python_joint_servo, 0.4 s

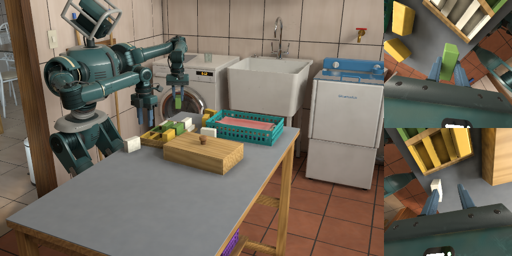R joints 88 39 -81 109 -90 98 -15, 426 -140 126, 1 -1 -100, 100 -9 1, 43. L joints 108 57 -102 123 -81 87 3, 375 216 133, 0 1 -100, -88 -47 0, 27. Torso joints 345. Base. Camera 1373 -1424 693, -46 82 -35, 87 48 -1
right.servo_j([1.531, 0.686, -1.413, 1.903, -1.566, 1.708, -0.266])
right.gripper.move(0.043)
left.servo_j([1.879, 0.988, -1.786, 2.139, -1.406, 1.525, 0.050])
left.gripper.move(0.027)
torso.move(0.345)
base.move(0.000, 0.000, 0.000)

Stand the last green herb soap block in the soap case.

right.servo_j([1.523, 0.819, -1.397, 2.030, -1.542, 1.718, -0.195])
right.gripper.move(0.044)
left.servo_j([1.842, 0.761, -1.733, 2.100, -1.386, 1.499, 0.024])
left.gripper.move(0.000)
